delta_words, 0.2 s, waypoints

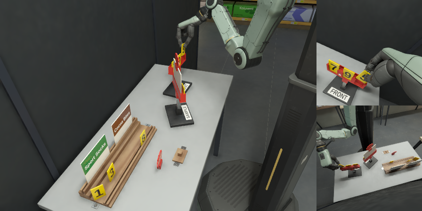R 105 580 1283, -16 98 -14, -89 -8 45, 0, tips 20 44 148, 31 62 150, 9 62 150, -14 51 67. Base. Camera 843, -4 62 79, 100 6 0

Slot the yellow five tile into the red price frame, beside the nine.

R down 2 near 1 tipaway 3 cw 1 tipright 1t503522491i497489496m499489495r500500500 B500500500
